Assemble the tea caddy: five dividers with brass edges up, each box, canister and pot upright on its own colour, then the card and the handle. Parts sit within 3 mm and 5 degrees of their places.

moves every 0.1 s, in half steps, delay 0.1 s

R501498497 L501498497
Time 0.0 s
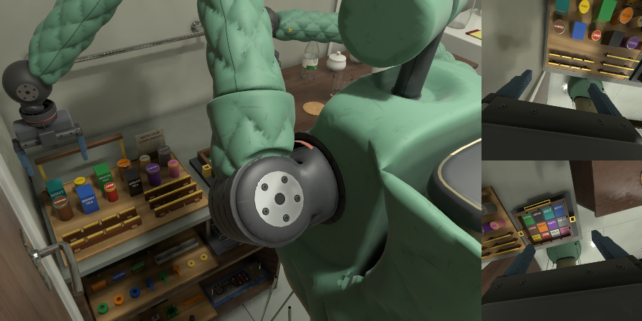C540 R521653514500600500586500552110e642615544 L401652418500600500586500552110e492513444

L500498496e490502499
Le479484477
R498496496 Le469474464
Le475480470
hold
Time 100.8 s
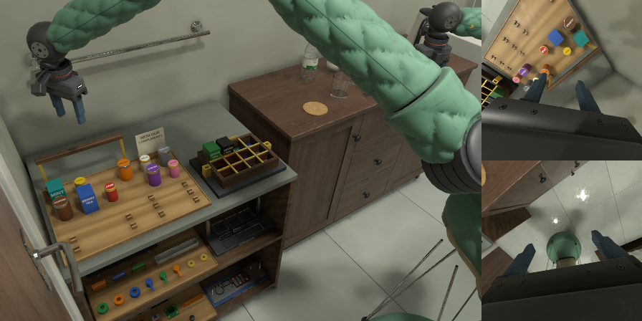C540 R659653539500600500596500528110e784615536 L392647458496600507410493544057e508537433

L448498471500540504500
L448502471500540504500e459568491
L449512473500540504500e464580508
L450526475498540505500e460588506
L454552475498538505500e454600502
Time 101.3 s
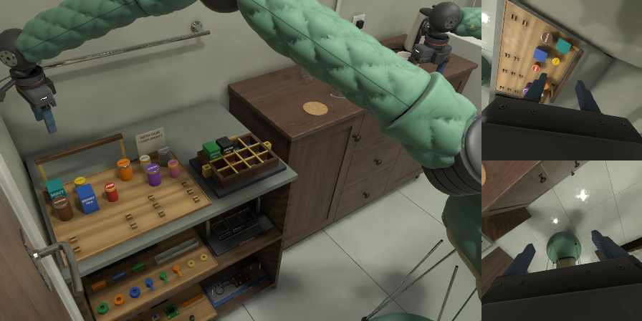C540 R659653539500600500596500528110e784616536 L379649452495600509430491570057e501547429

L460578476500532504500e456610503
L478598485499518503500e465606510
L494606494e477602524
L504606500501502502500e482600530
L506608499e485608531
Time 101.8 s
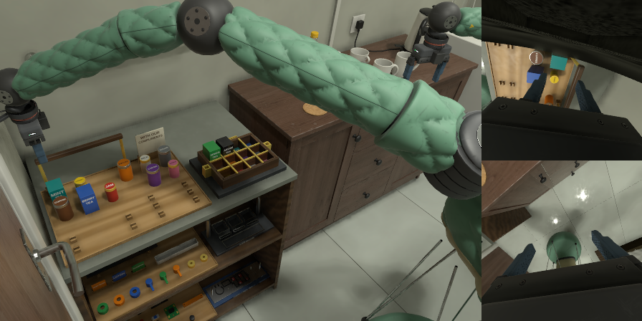C540 R659653539500600500596500528110e785616536 L372676449495599509445490583057e492572431

L504596498e487608527
L502578499e492602527
L504552498e493582520
L505530497e496560514
L504508500
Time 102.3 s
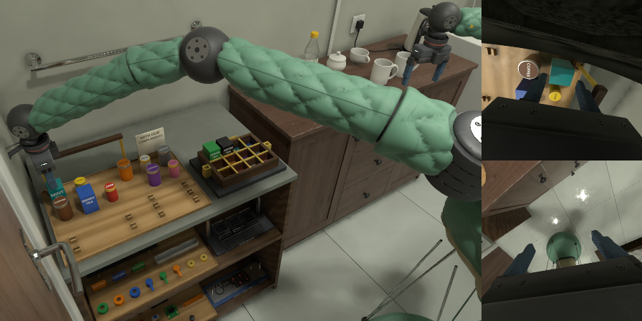C540 R659653539500600500596500528110e784616536 L371695449495599509445490583057e491587436

hold
hold
hold
L504496498
hold
L504498500
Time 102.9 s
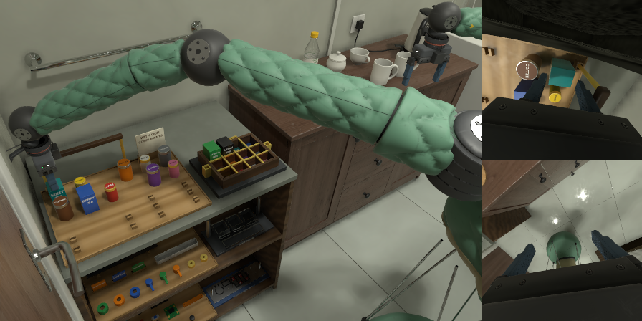C540 R659653539500600500596500528110e784616536 L372696449494599509445489583057e491589437

L505504502504500503500
L504514503505500504500
L502524504
L501526502e499558507
L503520501e502556512
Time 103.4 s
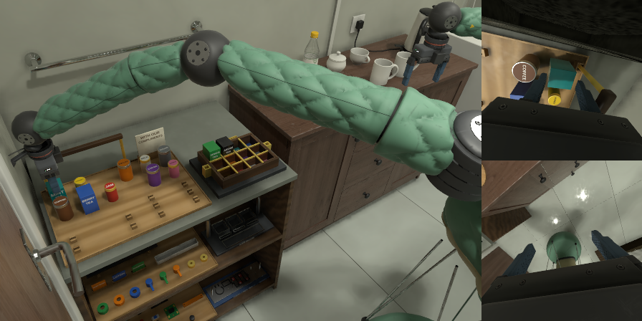C540 R659653539500600500596500528110e785615536 L372699450493599511445487582057e491590437

L503508501e498544505
Le497532499
hold
L504494498
L504496498501500502490
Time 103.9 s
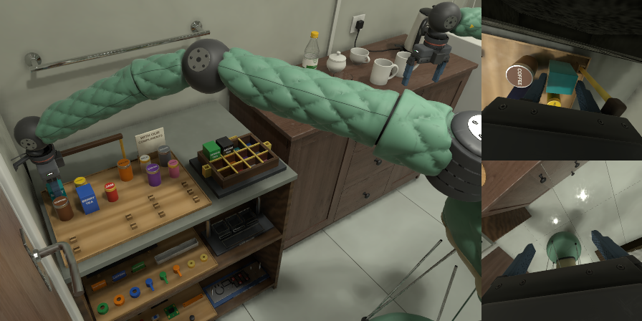C540 R659653539500600500596500528110e785616536 L372703450493599511445487582057e491595439

hold
hold
hold
L504494498500500500495
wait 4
L506492499
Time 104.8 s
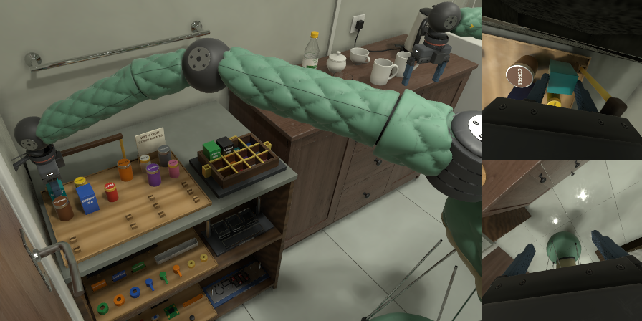C540 R659653539500600500596500528110e784616536 L372703450492599511445486582050e491594439

hold
L506492499
hold
hold
hold
L504482498
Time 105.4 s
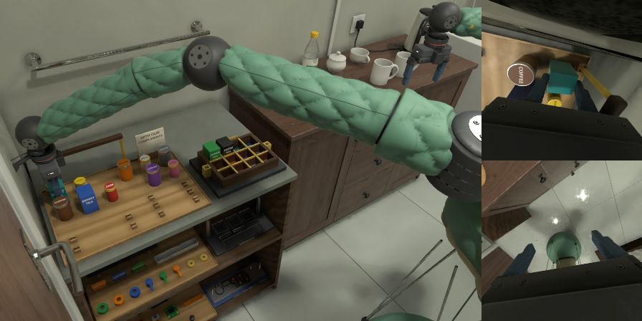C540 R659653539500600500596500528110e785616536 L372702450492599511445486582050e492593439

L504466498
L503438501
L504416500
L504396500
L507394501
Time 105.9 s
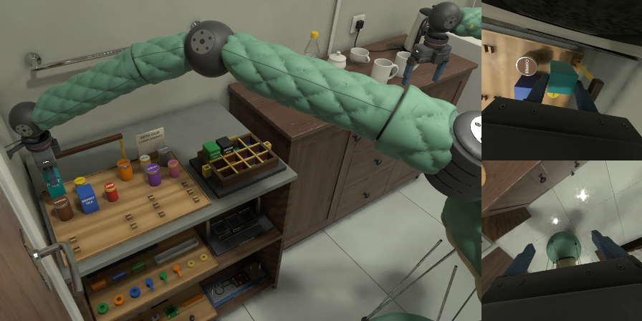C540 R659653539500600500596500528110e785616536 L372689450492599511445486582050e493585440

L516404505
L532422512
L559444529
L585464540
L600480546
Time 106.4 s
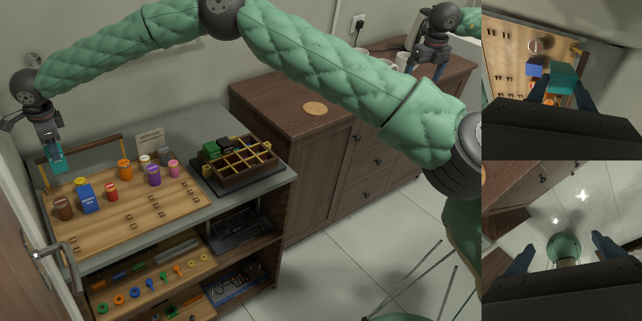C540 R659653539500600500596500528110e785616536 L381670454492599512445486582050e501567445

L603490547
L604496549
L604496549
L603496547
L604496549
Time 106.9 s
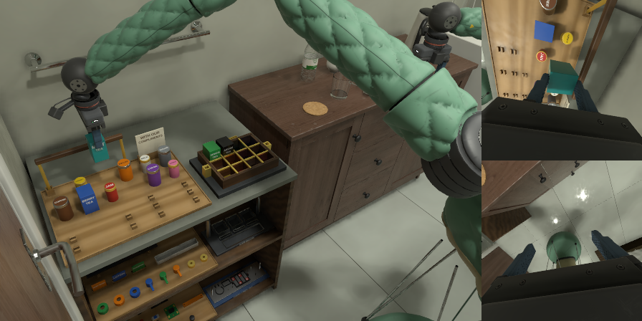C540 R659653539500600500596500528110e784616536 L407669466492599511445486582050e519549459

L604496549e567480557
L604494549
L601494548
L604496549
L603496547
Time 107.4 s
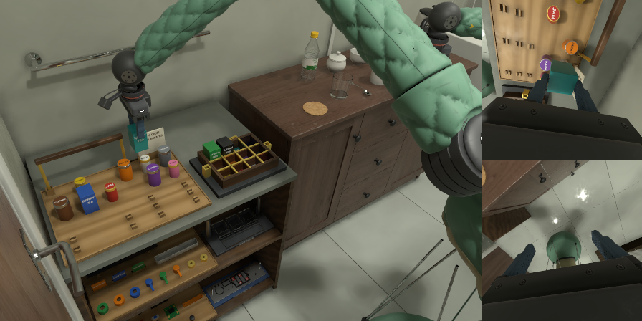C540 R659653539500600500596500528110e784615536 L434668479492599511445486582049e538538470

L601496548
L601494548
L604496549e579496546
L603496547
L604496549
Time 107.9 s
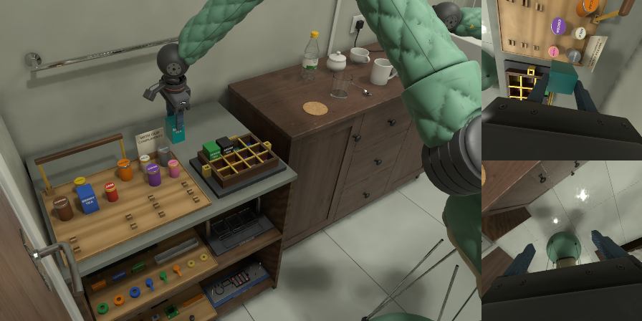C540 R659653539500600500596500528110e784615537 L461669491492599511445486582049e558530478

L601494548
L600496546
L601498548
L601498548
L601504548
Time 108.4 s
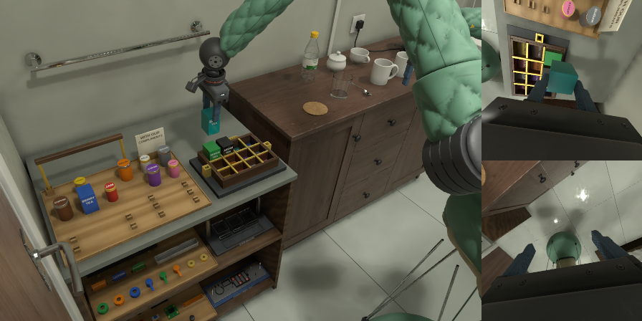C540 R659653539500600500596500528110e784615537 L487668504492599511445486582049e579525484

L594516543e575524537
L573538533e548536538
L545554521
L521566509
L504566500
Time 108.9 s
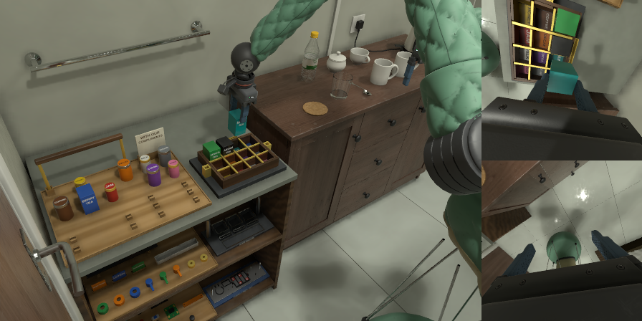C540 R660653539500600500596500528110e784615537 L507677513492599511445487582049e594528489

L498550496
L499530498
L501510497
hold
hold
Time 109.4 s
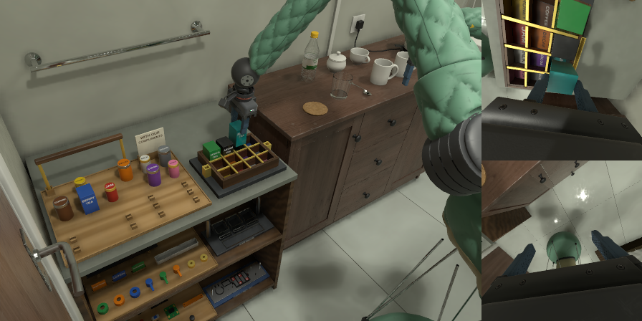C540 R660653539500600500596500528110e784615536 L507687513492599511445487582049e588533491

hold
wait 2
L496498497
L495500498
L495502498
hold
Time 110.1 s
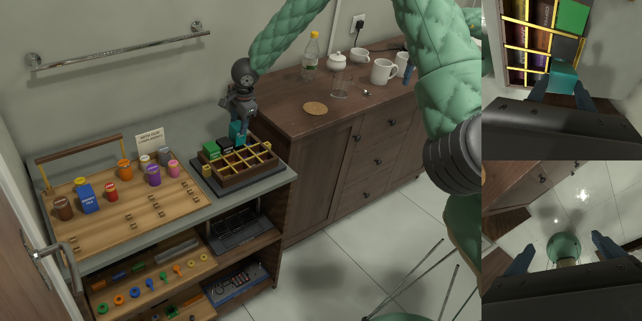C540 R660653539500600500596500528110e784615537 L506687513492599511445487582049e588533491

L498498496
hold
hold
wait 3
L501498497496500497500
L501496497492498498500
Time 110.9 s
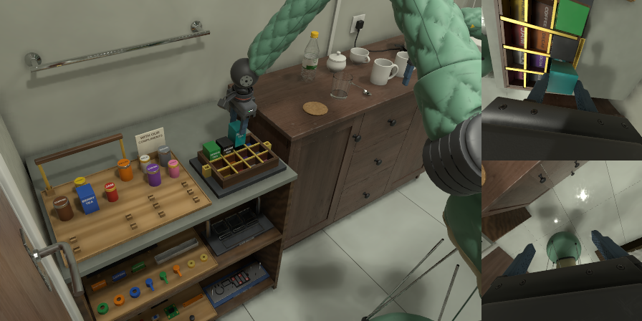C540 R660653539500600500596500528110e784615537 L506688513492599511445487582049e587533492

L501496497489498497500
L503498496492500498500
hold
L498498496499500498500
hold
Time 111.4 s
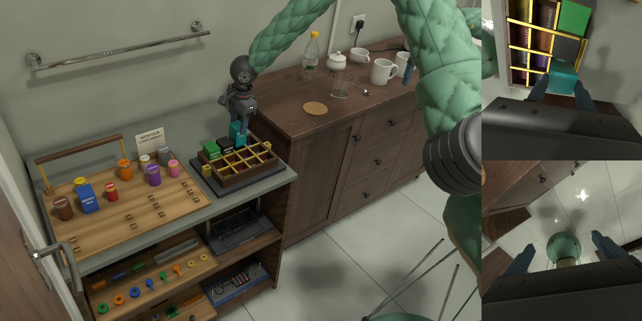C540 R660653539500600500596500528110e784615537 L506687513494600504444493583049e593538495

L498498496
hold
hold
hold
L498504496
L500512496
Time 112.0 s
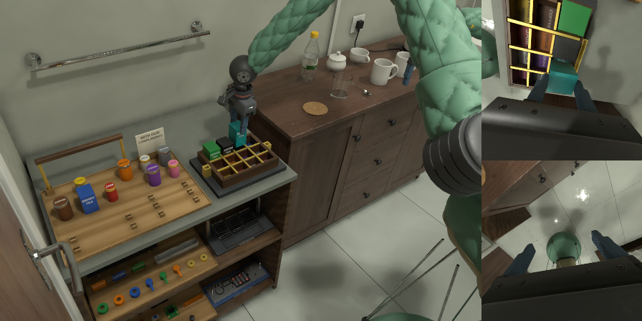C540 R660653539500600500596500528110e784615537 L506687513495600504444494583049e593538495

L500518496
L499518498
L499524498
L499528498
L498532496
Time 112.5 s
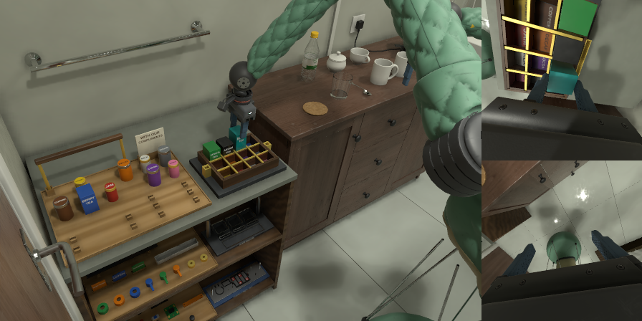C540 R660653539500600500596500528110e784615537 L506694512495600504444494583049e589541497

L499530498
L501522497
L499512498
hold
hold
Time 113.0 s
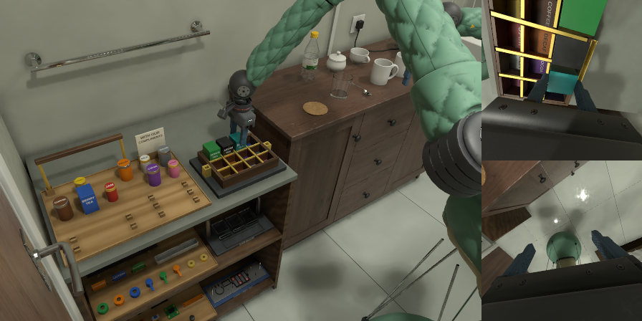C540 R660653539500600500596500528110e784615536 L506699512495600504444494583049e586544498

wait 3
L498498496500502500510
L500498496500502500508
hold
hold
L499498498
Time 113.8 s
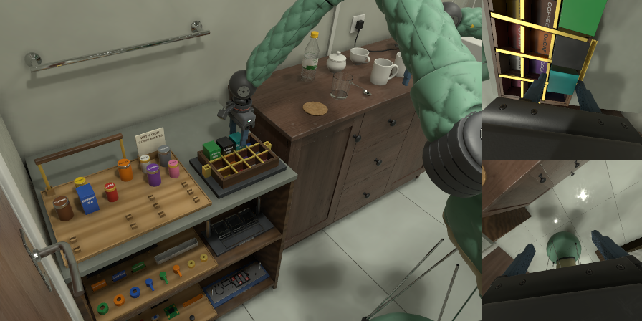C540 R660653539500600500596500528110e784615536 L506699512495600504445494583057e586544498

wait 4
L498484496502498499500
L495468496502496499500
L485444490502488499500
L476430481500480500500
L462436473502470499500
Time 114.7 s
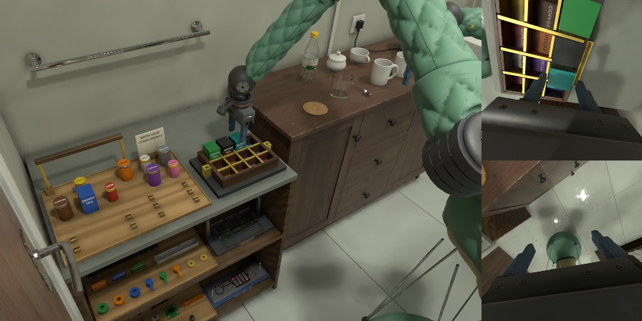C540 R660653539500600500596500528110e784615536 L505694512495600505442493581057e588541496

L453456468501462497503
L449478464501458497500
L448490467501460497500
L450496466501460497500
L450496466502460499500
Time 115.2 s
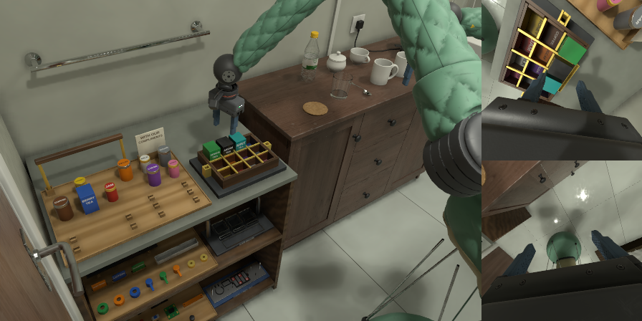C540 R660653539500600500596500528110e784615537 L494684505495600504419494558060e586540495

L451498465502460499500
L451498465502460499500
L451498465502460499500
L451498468502458499500
L451498468501458497500
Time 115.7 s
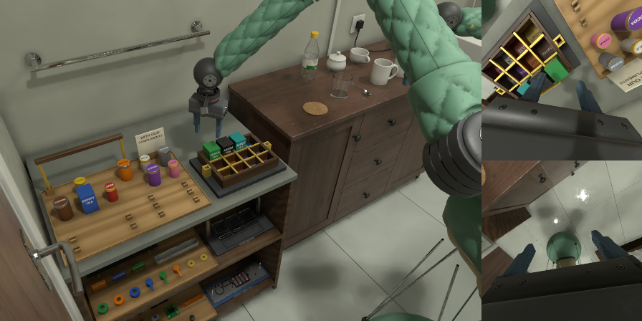C540 R660653539500600500596500528110e784615537 L481683497496600503403495525060e578545496

L451498468501460497500
L452498467502460499500
L451498465502460499500
L452496467502460499500
L451496465500460500500
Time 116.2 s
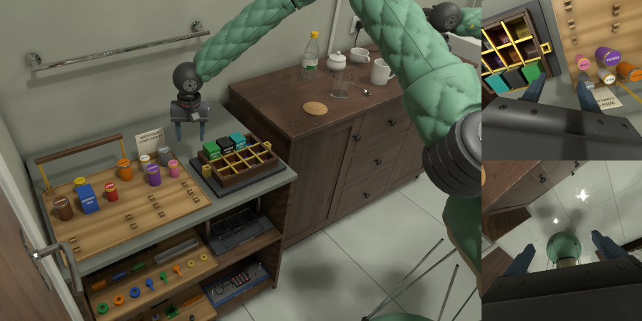C540 R659653539500600500596500528110e784615537 L466684488497600503401498484060e567552496

L453498464500460500500
L451498468500460500500
L453498468502460499500
L452498467502460499500
L451496465502460499500
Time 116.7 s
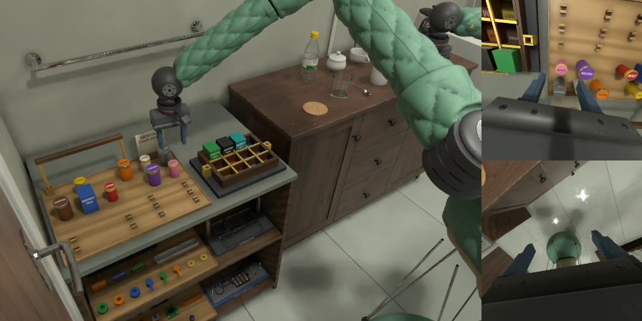C540 R659653539500600500596500528110e784615536 L455684481497600502412499453060e560558495

L452496467499460498500
L452496467499458498500
L453498468500460500500
L454498466500460500500
L452496467500460500500
